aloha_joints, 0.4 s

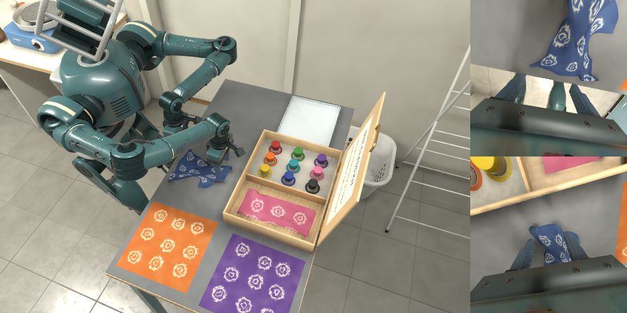R joints 102 16 -111 88 -77 74 -110, 471 -36 76, -1 0 -100, -3 -100 0, 58. L joints 89 16 -94 123 -94 85 -72, 283 -1 72, 0 -3 -100, 2 -100 3, 88. Torso joints 351. Base. Camera 845 -687 1091, -27 55 -79, 92 39 -5
[1.550, 0.285, -1.647, 2.151, -1.638, 1.483, -1.253, 0.80, 1.785, 0.280, -1.929, 1.541, -1.340, 1.293, -1.927, 0.53, 0.351, 0.000, 0.000, 0.000]

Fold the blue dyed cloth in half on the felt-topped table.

[1.549, 0.251, -1.656, 2.131, -1.648, 1.488, -1.254, 0.80, 1.765, 0.230, -1.926, 1.474, -1.345, 1.298, -1.960, 0.53, 0.351, 0.000, 0.000, 0.000]
